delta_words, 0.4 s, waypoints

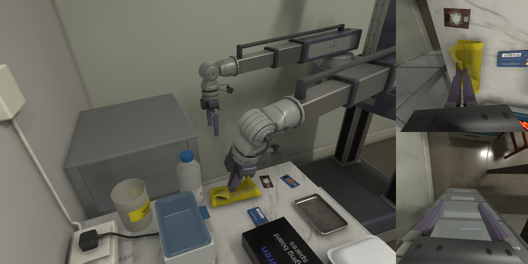R 15 503 852, 0 100 0, 25 0 -97, 80. L 51 491 499, -20 95 25, 22 29 -93, 4. Camera 1267, -5 52 85, 100 9 0

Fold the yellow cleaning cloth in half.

R right 0 tipaway 0 L right 3 up 4 away 3 tipnear 14 ccw 3 tipleft 10 open 1
